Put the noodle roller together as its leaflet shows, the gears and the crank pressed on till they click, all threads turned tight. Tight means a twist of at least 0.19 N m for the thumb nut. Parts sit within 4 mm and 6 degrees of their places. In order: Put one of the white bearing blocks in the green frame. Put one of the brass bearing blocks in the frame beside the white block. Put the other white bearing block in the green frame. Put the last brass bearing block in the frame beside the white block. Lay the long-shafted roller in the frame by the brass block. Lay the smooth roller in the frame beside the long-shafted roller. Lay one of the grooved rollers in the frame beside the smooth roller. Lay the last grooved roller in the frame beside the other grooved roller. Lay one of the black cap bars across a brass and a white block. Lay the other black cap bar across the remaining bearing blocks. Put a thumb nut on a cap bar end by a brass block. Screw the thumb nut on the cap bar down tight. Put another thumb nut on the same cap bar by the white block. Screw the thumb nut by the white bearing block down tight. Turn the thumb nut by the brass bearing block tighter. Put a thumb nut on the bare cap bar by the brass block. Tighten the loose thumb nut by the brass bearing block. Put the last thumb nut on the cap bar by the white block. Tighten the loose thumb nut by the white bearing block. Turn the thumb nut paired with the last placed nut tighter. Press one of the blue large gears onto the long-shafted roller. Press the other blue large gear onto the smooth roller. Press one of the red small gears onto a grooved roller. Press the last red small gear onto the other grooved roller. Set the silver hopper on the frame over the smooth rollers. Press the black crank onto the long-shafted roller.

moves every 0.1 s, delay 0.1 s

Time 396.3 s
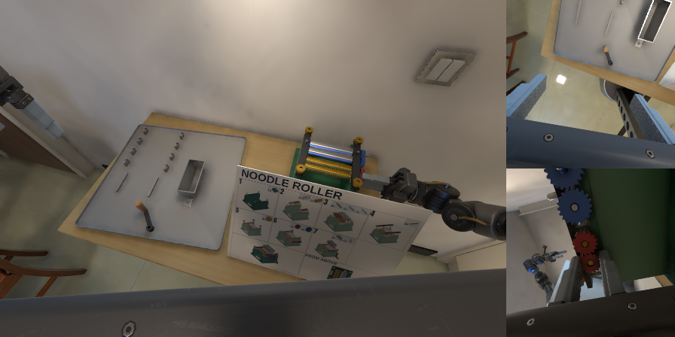C556 R579641336404500528500600499023e646587270 L394574319500600500599500489110e361499267 E497556

R490500502500500500500
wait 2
R493499501
R495499500
R499499500
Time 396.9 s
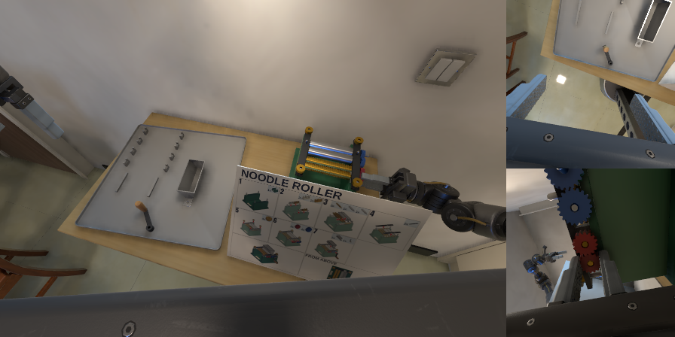C556 R579641336404500528500600500023e646587269 L394574319500600500599500489110e361499267 E497556

R501500499
R503500499
R504500498 L501500500
R504500498
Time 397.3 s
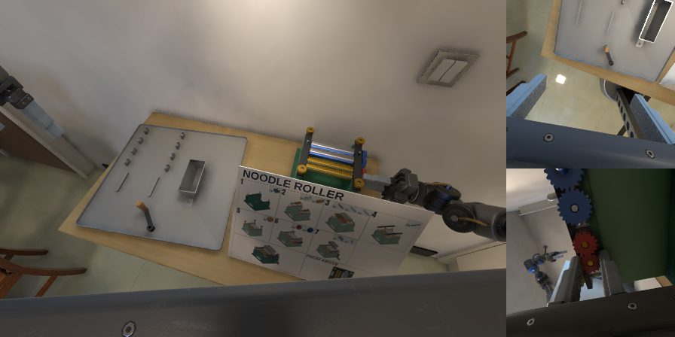C556 R580641336404500528500600499023e647587269 L394575319500600500599500489110e362499266 E497556

hold
L501499500
hold
hold
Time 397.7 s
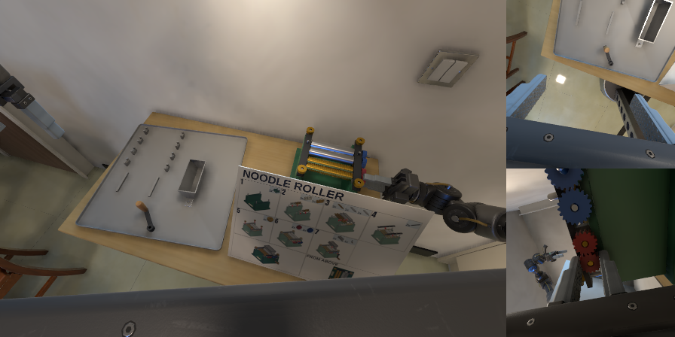C556 R581641335404500528500600499023e647587268 L394575319500600500599500489110e362498267 E497556

R501500499
hold
R501500499
hold
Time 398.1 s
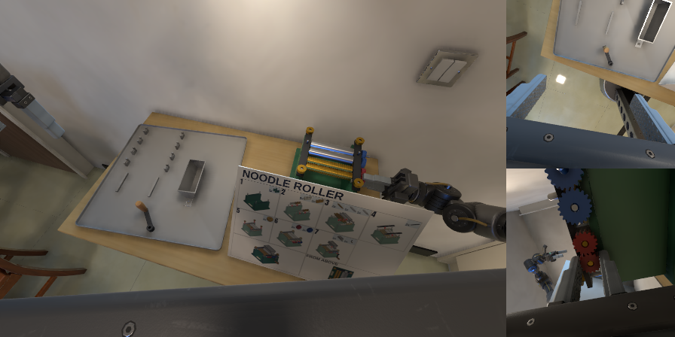C556 R580641336404500528500600500023e647587269 L394575319500600500599500489110e362498267 E497556

R500500500
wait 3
R500500499500500500514
hold
hold
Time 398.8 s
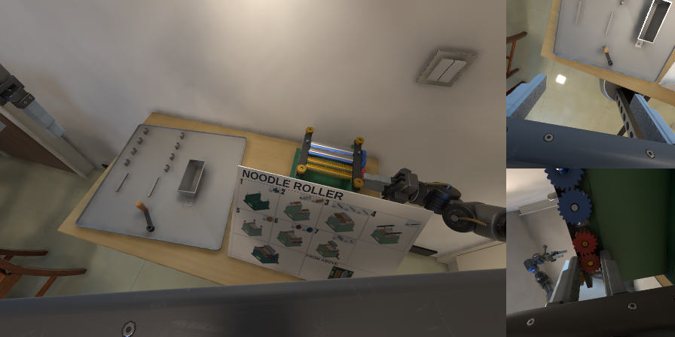C556 R580641336404500528500600499033e647587269 L394574319500600500599500489110e362498267 E497556

hold
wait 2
R510499497500500499500
R518497494501500498500
R518491494505500495500
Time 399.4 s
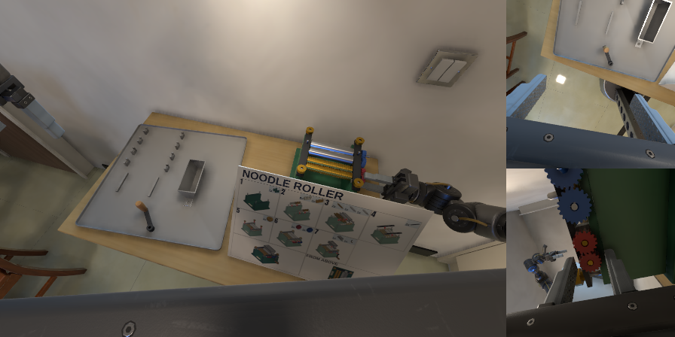C556 R581641335404500528500600499037e647587268 L394575319500600500599500489110e362498267 E497556

R511483497511499490500
R505471500517498484500 L499500500
R500462501523497478503
R494455501528494472500
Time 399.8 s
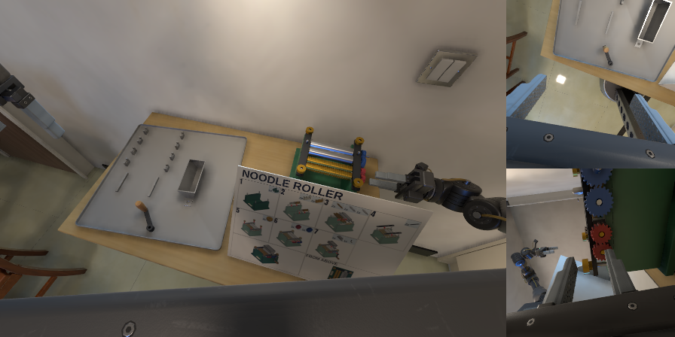C556 R586635334404509528513598513037e652576266 L394574319500600500599500489110e362498267 E497556

R488454501531490468506
R479460503531486467500
R468470507531483467507
R455484512529480468500
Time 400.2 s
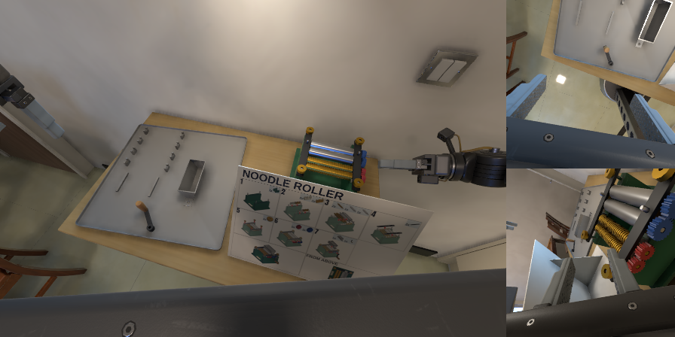C556 R582618335410535526544572553043e657558260 L394575319500600500599500489110e362498267 E497556

R446494515527479469507
R440500516524477471500
R439502516522476473507e470505573
R439503516520475474500e460498579
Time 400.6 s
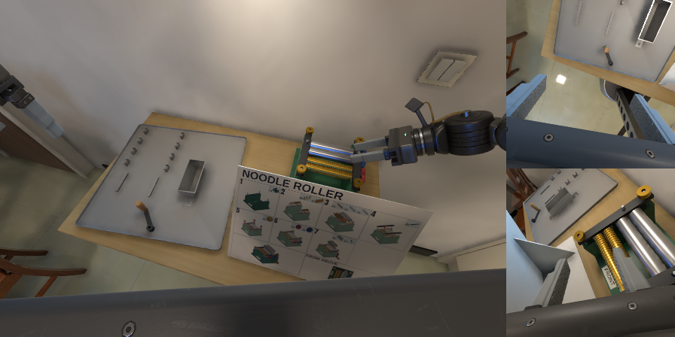C556 R561614340424562522545525586057e652560275 L394574319500600500599500489110e362498267 E497556

R439503516519473474507
R440503515517472475500
R439503515515470475506
R440508515512470476500
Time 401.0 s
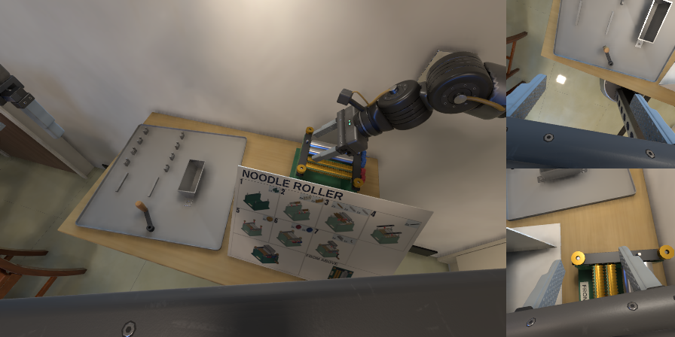C556 R537615346442580516511488599071e631558307 L394574319500600500599500489110e362498267 E497556

R442515514510470478504e412481557
R450530511508474482500
R460542509505479486500
R476550506503488491500
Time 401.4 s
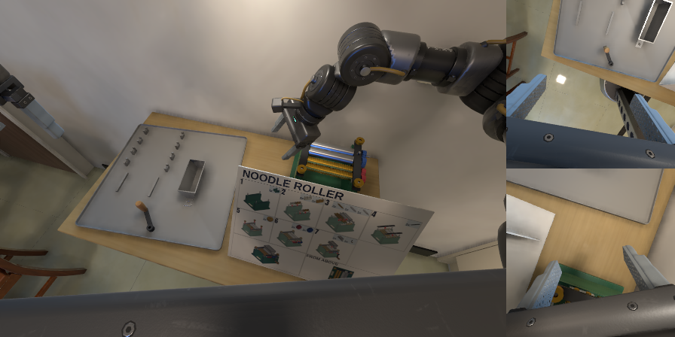C556 R514621352464593510465477591081e598552330 L394575319500600500599500489110e362498267 E497556

R487550503501494496500
R496541501
R499528500500500500500
R500515499
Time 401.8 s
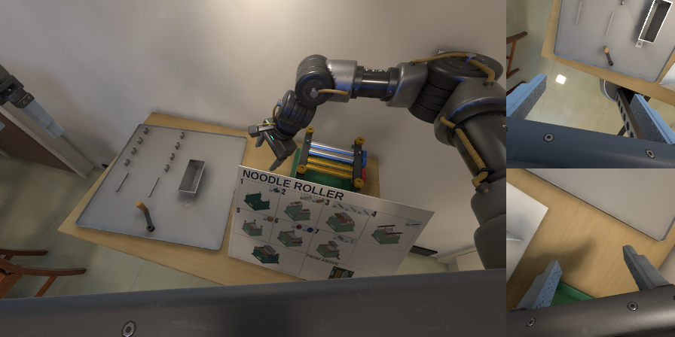C556 R507640353471595508452478585081e585561333 L394574319500600500599500489110e362498267 E497556

hold
hold
hold
hold
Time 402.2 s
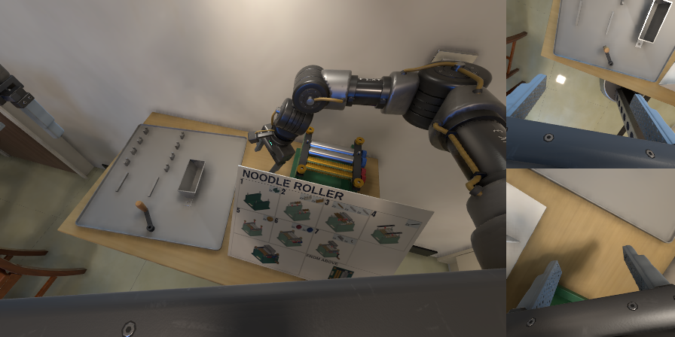C556 R507644353471595508452478585081e585564333 L394574319500600500599500489110e362498267 E497556

B500500504
B500500517
B500500535
R497499500 L498500498 B499500552
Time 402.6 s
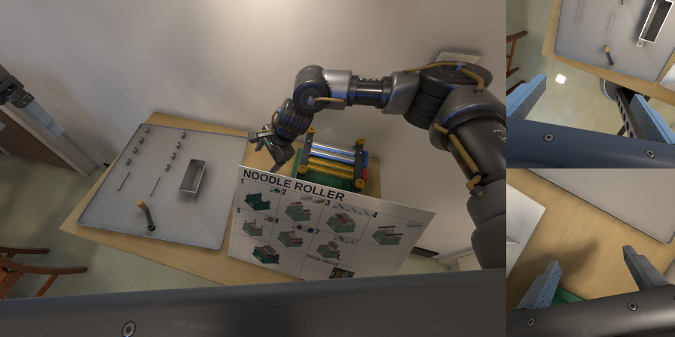C556 R507644353471595508453478585081e584564333 L394574319500600500599500489110e361498267 E497556

B499500562
R497499499 L497500497 B499500565
B499500562
B499500553
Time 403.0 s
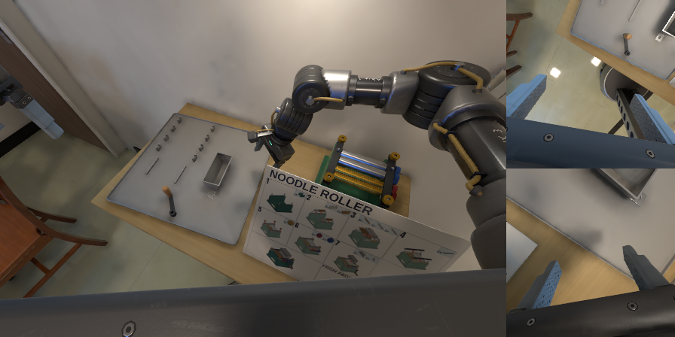C556 R507643354471595508453478585081e585564333 L394574319500600500599500489110e362499266 E497556

B500500539
R503500500 L503500501 B500500521
L502500502
R503500501 L503500502
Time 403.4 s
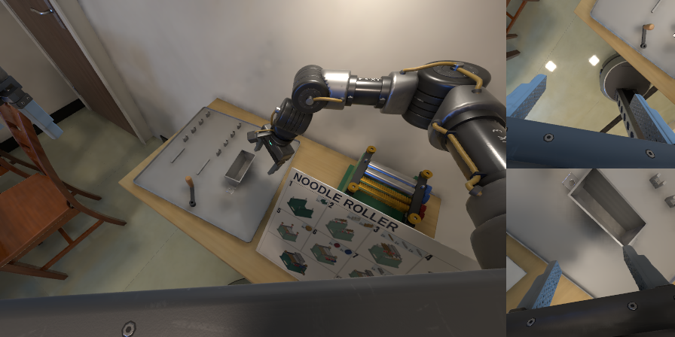C556 R507643354471595508453478585081e584564334 L394574319500600500599500489110e362499267 E497556

L502499501
hold
R499500499
hold
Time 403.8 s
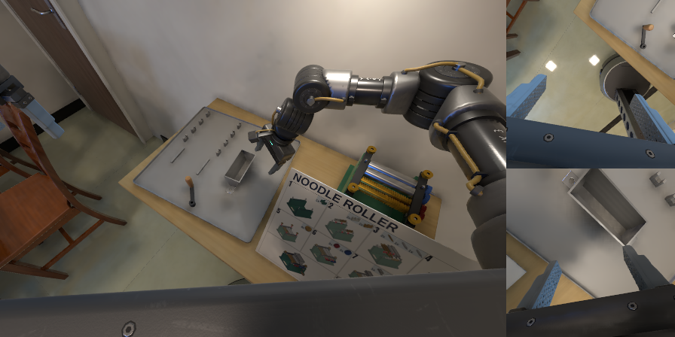C556 R507643354471595508453478585081e584564333 L394574319500600500599500489110e362499267 E497556

hold
hold
R500500500500499500500
R495500501501496497500
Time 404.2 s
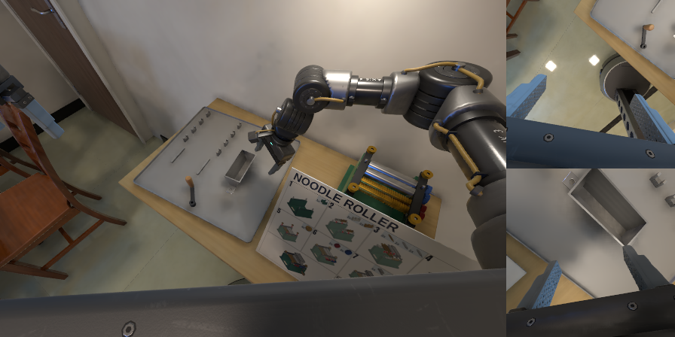C556 R507644353471595508453478585081e585564333 L394574319500600500599500489110e362499267 E497556

R488501503501491494500
R478501506501483490500
R472502508501477487500
R466502509501473485500
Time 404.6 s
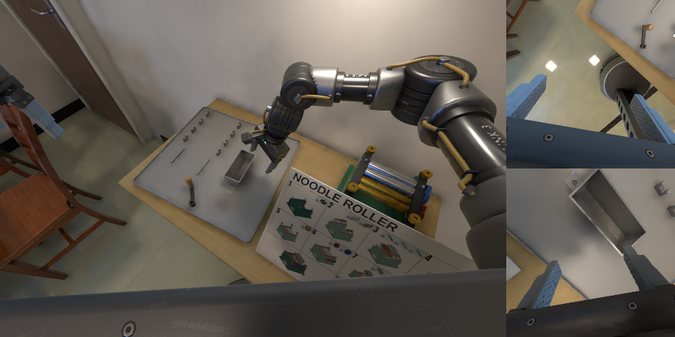C556 R502644355477597506441481579081e575562335 L394574319500600500599500489110e362499267 E497556

R466503509500472485500e418477498
R471506508499476487500e424482492
R479509506499482490500
R489514503499490495500
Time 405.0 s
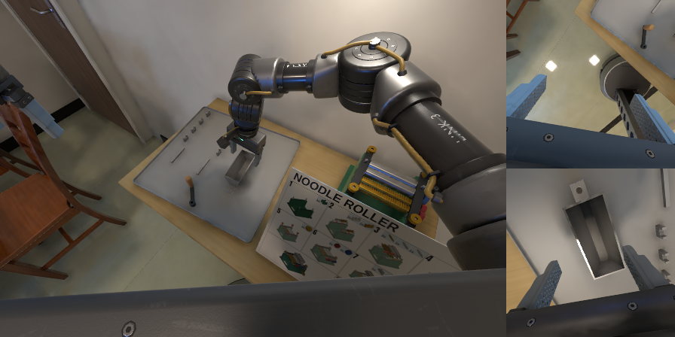C556 R490645358495600500414496551081e545554334 L394574319500600500599500489110e362498267 E497556

R496516501500496498500
R501512501
hold
hold
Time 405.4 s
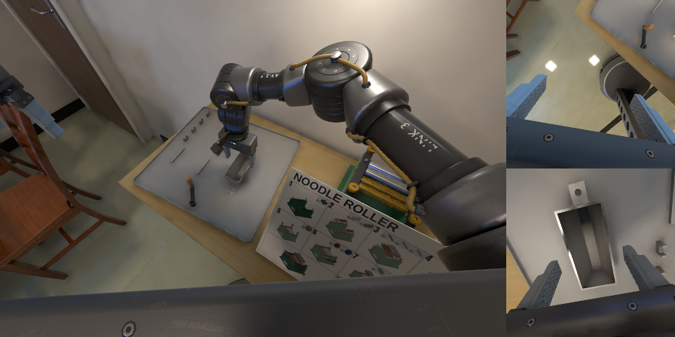C556 R486651359501600499410501543081e535557332 L394574319500600500599500489110e362499267 E497556

hold
hold
hold
R501505500
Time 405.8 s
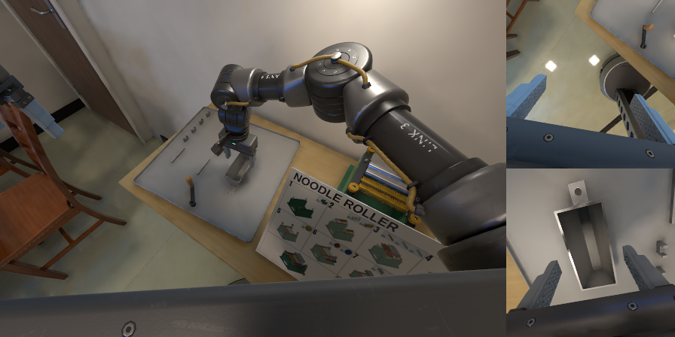C556 R487651359501600500410501543081e535557332 L394574319500600500599500489110e362499267 E497556

R501510500
R500516500
R500518501
R500516500
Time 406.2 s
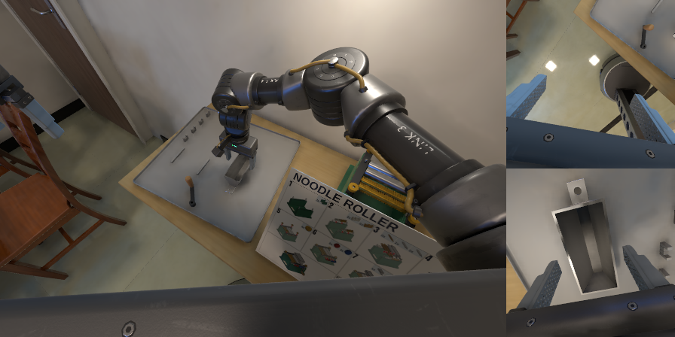C556 R487655359500600500410501543081e534560331 L394574319500600500599500489110e362499267 E497556

R500512500
hold
hold
hold
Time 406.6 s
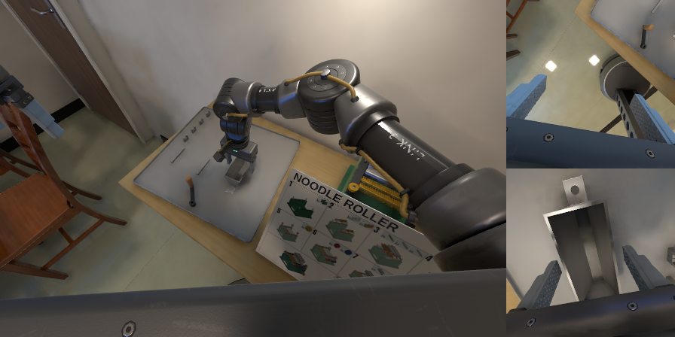C556 R487660359501600499410501543081e533564331 L394574319500600500599500489110e362499267 E497556

R500500500500499501460
R500500500500499501460
R501500500500500500460
R501500500500501500460
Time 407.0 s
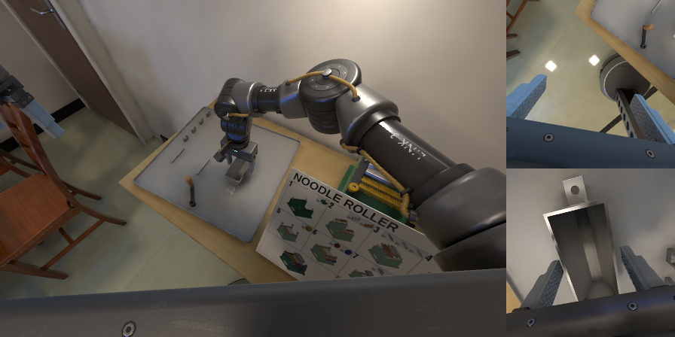C556 R487660359500600500410500543069e534564331 L394574319500600500599500489110e362499267 E497556

R500500500500500500460
R500500499500500500490
R500500499500500500490
R500500500500500500490
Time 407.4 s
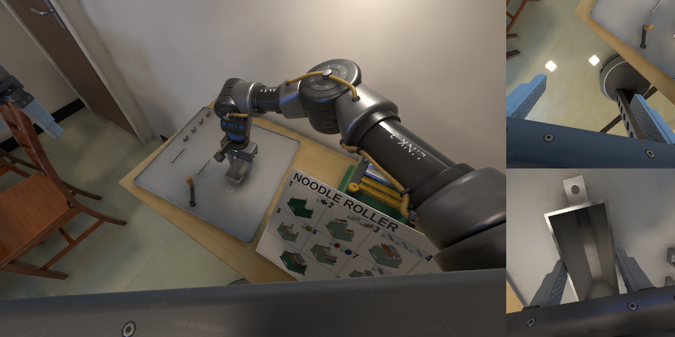C556 R487660359500600500410500543061e534564331 L394574319500600500599500489110e362499267 E497556

hold
hold
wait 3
R501490500
R503479499500499500500
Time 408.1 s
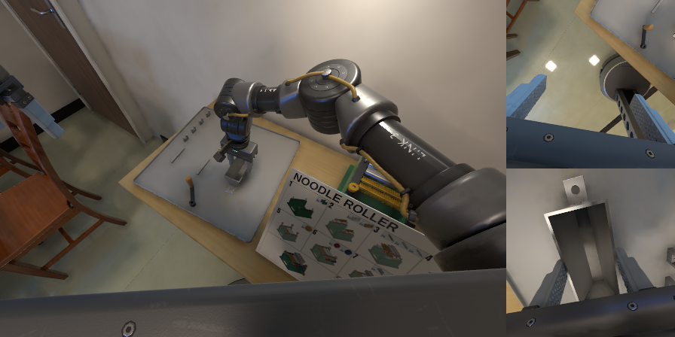C556 R487660359500600500410500543061e534564331 L394574319500600500599500489110e362499267 E497556

R512467499500493500500
R524461497500486500500
R539457495500478500500
R549457494500472500500e555458508
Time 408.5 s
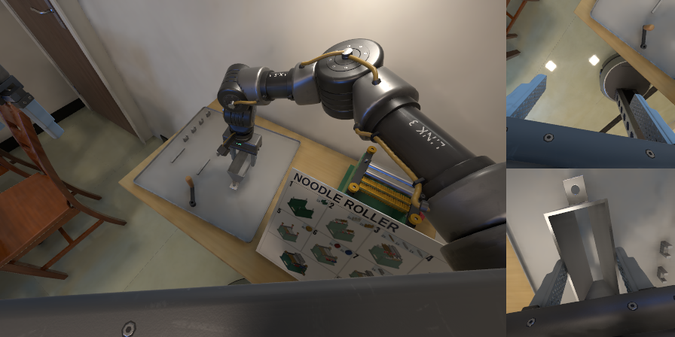C556 R491649359500600500406500534061e542555334 L394575319500600500599500489110e362499267 E497556

R556456494499468500500e558454503
R557456493499467500500
R557459492499468500500
R559462491499470499500
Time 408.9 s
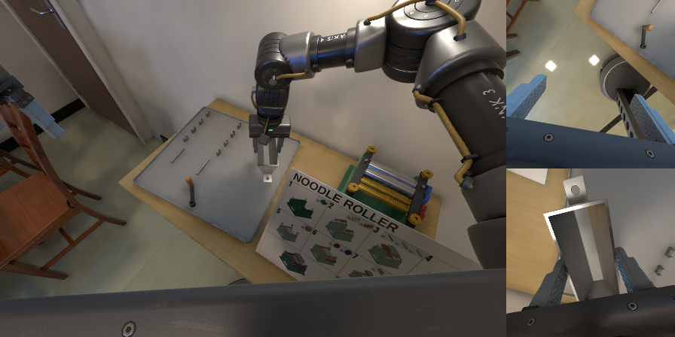C556 R512632356500600500400500493061e564537335 L394574319500600500599500489110e362499267 E497556

R562467490499471499500
R564472489499473500500
R567478487499476500500e561477475
R568483485500479500500
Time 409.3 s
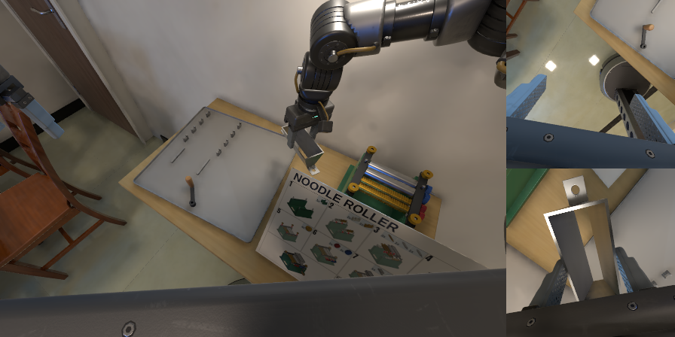C556 R536618353500600500411500454061e588525330 L394575319500600500599500489110e362499267 E497556

R568490484500481500500
R569495483499483499500
R569500483499486499500
R567503483500488500500e551505462
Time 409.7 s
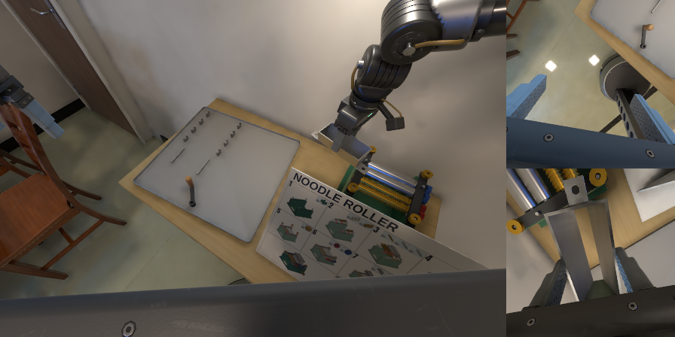C556 R563614347500600500427500432061e612521318 L394574319500600500599500489110e362499267 E497556

R567505483500489500500e548507460
R564505484500490500500
R554507485500491499500
R541511488500493499500
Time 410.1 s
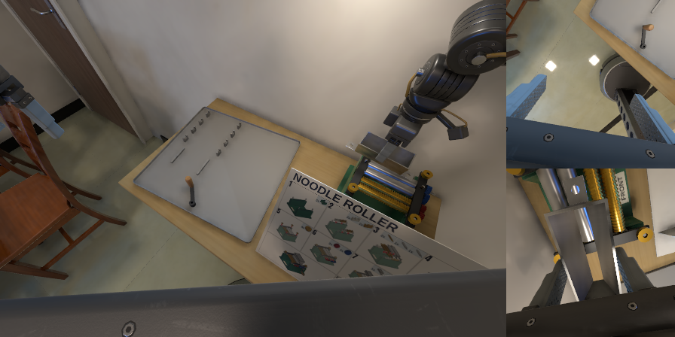C556 R590615341500600500439500421061e632524302 L394575319500600500599500489110e362499267 E497556

R524515494
R510517498
R503512500
R500505500500499500500
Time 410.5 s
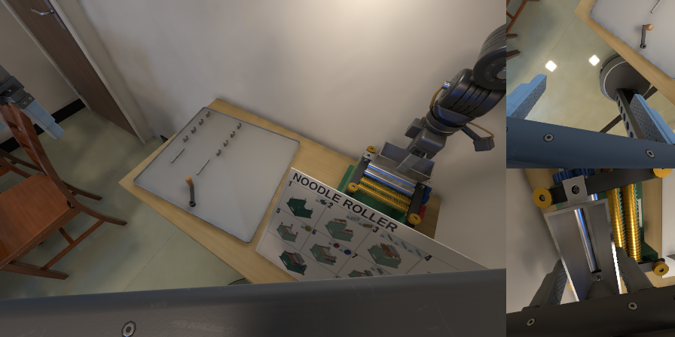C556 R602621338500600500444500417061e639530296 L394575319500600500599500489110e362499267 E497556

hold
hold
hold
hold
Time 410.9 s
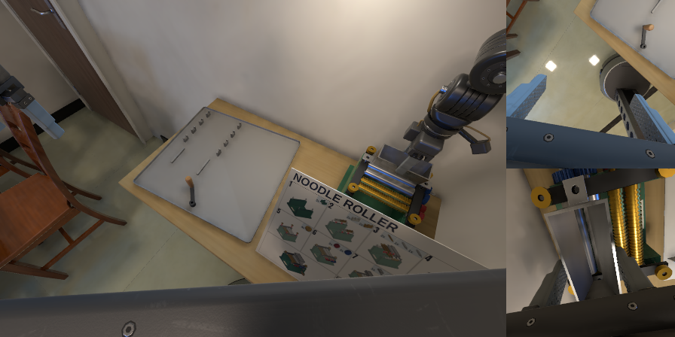C556 R602623338500600500444500417061e639530296 L394575319500600500599500489110e362499267 E497556

hold
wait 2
R499499500
hold
hold
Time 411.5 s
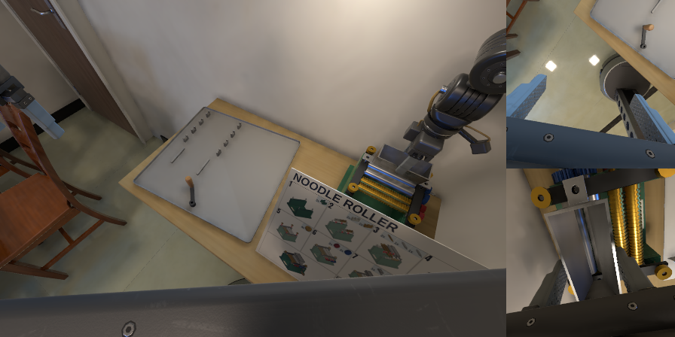C556 R602623338500600500444500417061e639530296 L394575319500600500599500489110e362499267 E497556

hold
R501500499
R501501499
R501503498499501500500
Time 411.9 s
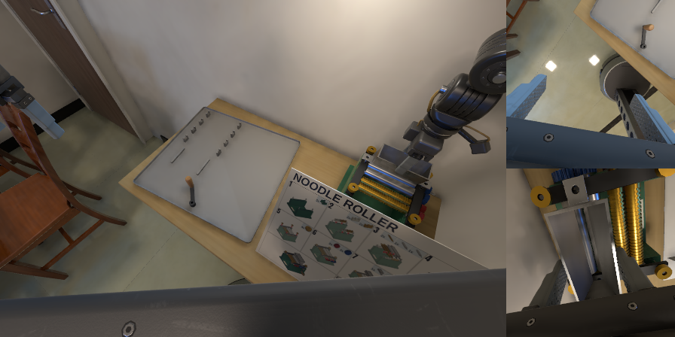C556 R602623337500600500444500417061e639530296 L394575319500600500599500489110e362499267 E497556

R501504499
R501504500
R500502500
R500501500
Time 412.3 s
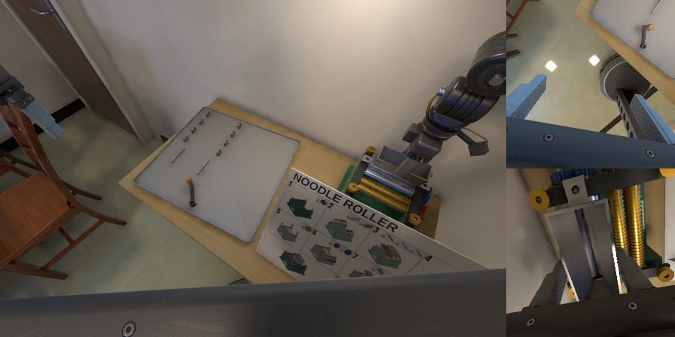C556 R602624337500600499444499417061e639531296 L394575319500600500599500489110e362499267 E497556

R500501499
R500502500
R500504500
R500504500
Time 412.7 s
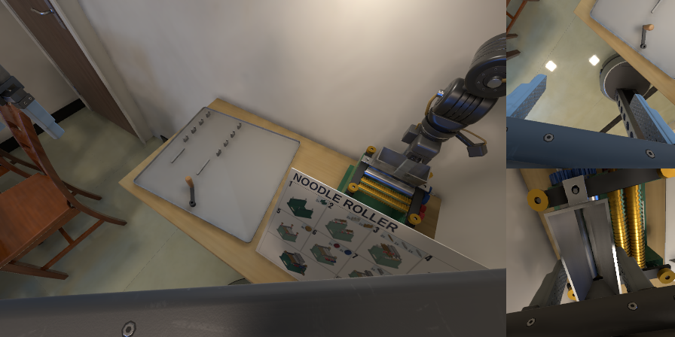C556 R602625337500600499444499417061e639532296 L394575319500600500599500489110e362499267 E497556

R500505500
R499505500
R500505499
R500503499
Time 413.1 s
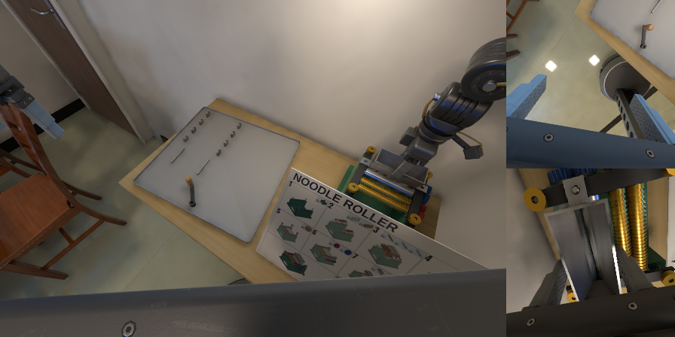C556 R602628337500600499444499417061e639533297 L394575319500600500599500489110e362499267 E497556

hold
hold
R500500500500500499513
hold
hold
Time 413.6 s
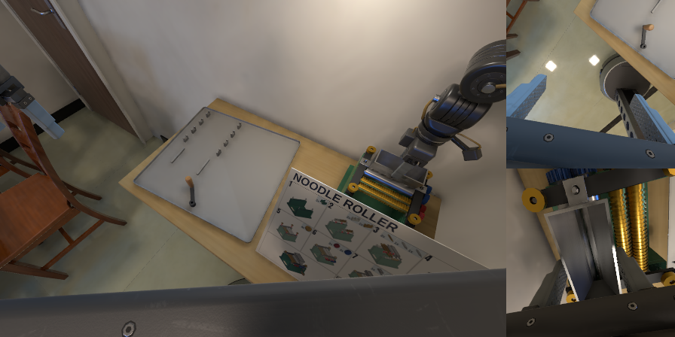C556 R602628337500600499444500417061e639533297 L394575319500600500599500489110e362499267 E497556

hold
hold
hold
R500492500
R498483500500501500494
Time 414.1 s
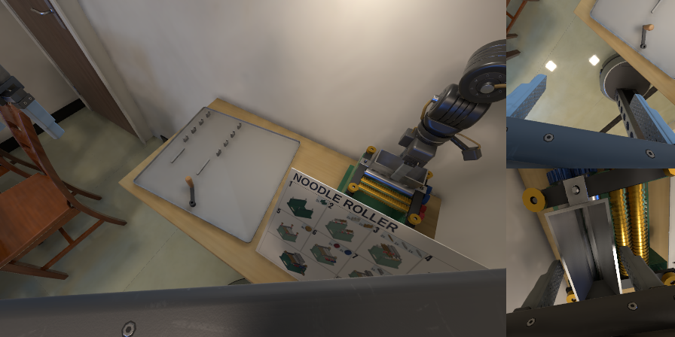C556 R602628337501600499444500417074e638533297 L394575319500600500599500489110e362499267 E497556

R489478500500505500500
R478478500500510500485
R463480500500518500500
R454485500500523500492
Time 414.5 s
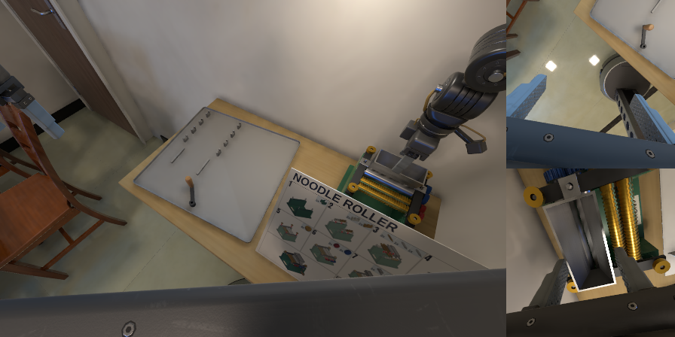C556 R598621337501600499438500422057e637529298 L394575319500600500599500489110e362499267 E497556

R455491500500523500500
R462495500500520500497
R472498500500515501500
R478500500500511501493e485495512
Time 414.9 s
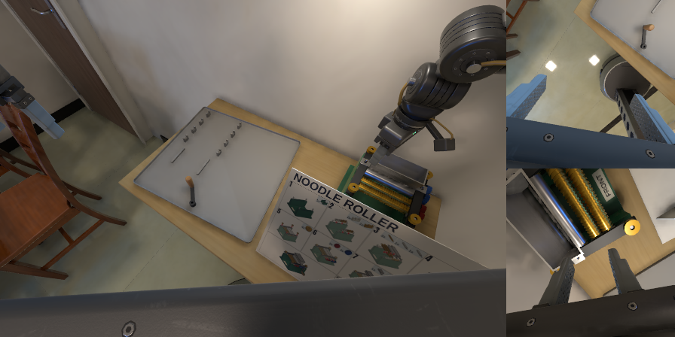C556 R581616337501600499417501444046e628526307 L394575319500600500599500489110e362499267 E497556

R473503500500514500500
R464504500500518500497
R456508500500522500500
R455511501500523500500
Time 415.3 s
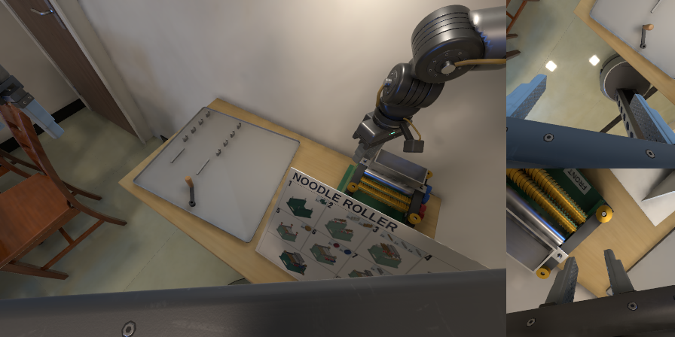C556 R569617337501600499408500462036e619524314 L394574319500600500599500489110e362498267 E497556

R464510500500518500500
R476507500501512501500
R490503500501506501500
R497502499
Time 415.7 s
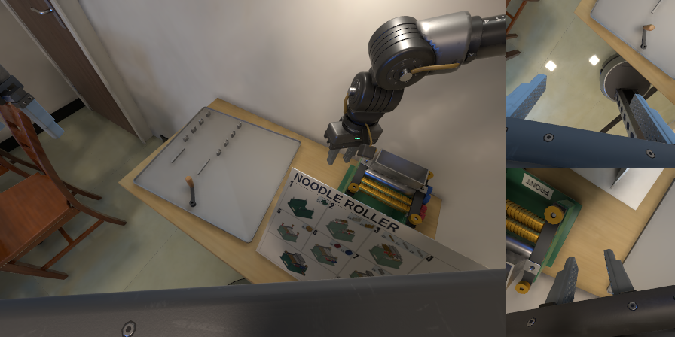C556 R555620337501600499401501486036e609527322 L394575319500600500599500489110e362498266 E497556

R500500500
R500500500500500500500
hold
B500500504
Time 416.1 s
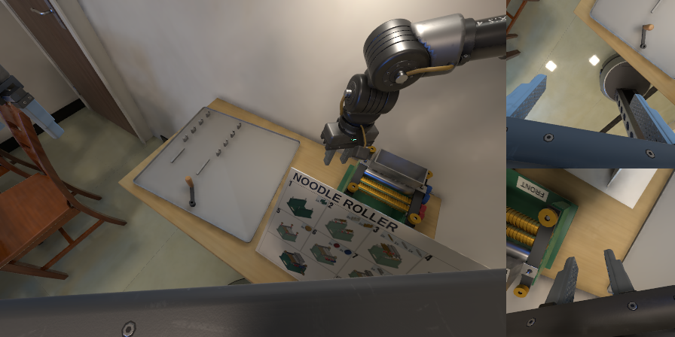C556 R554621337500600500401500488036e607527322 L394574319500600500599500489110e362499267 E497556

B500500517
B501500535
R498499500 L498500499 B501500551
R496499500 L496501499 B501500561
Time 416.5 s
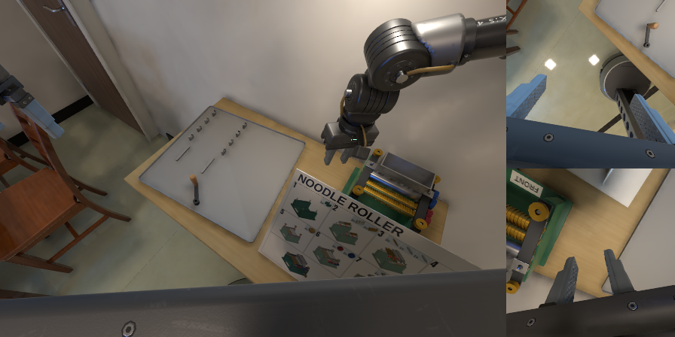C556 R554621337500600500401500488036e607527322 L394574319500600500599500489110e361498267 E497556

B501500565
L499500498 B501500564
B501500555
B501500541
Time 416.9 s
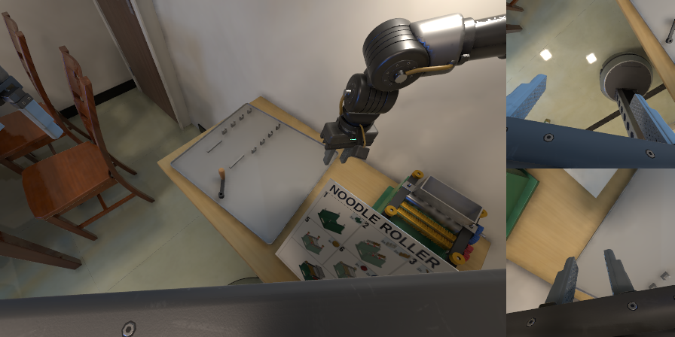C556 R554621337500600500401500488036e608527322 L394575319500600500599500489110e362499266 E497556

L502499501 B500500524
hold
R503500500 L502500502
hold
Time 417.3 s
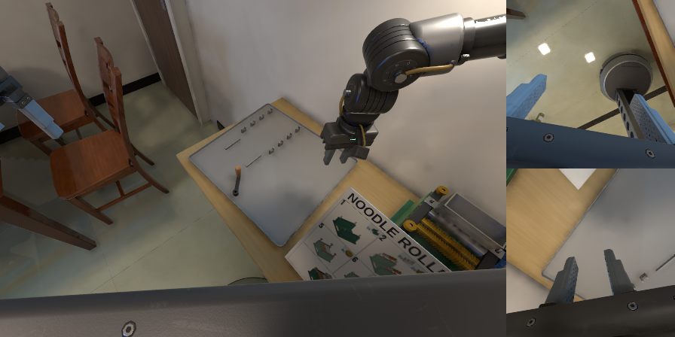C556 R554621337501600500401500488036e607527323 L394575319500600500599500489110e362499266 E497556

hold
L500500499
hold
R499500500
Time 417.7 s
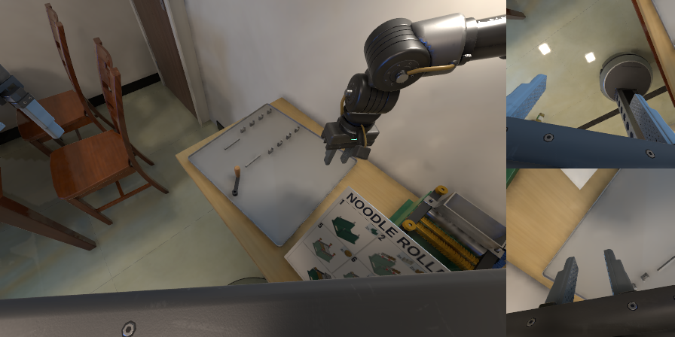C556 R554621337500600500401500488036e607527322 L394575319500600500599500489110e362499267 E497556

hold
L501499500
hold
hold
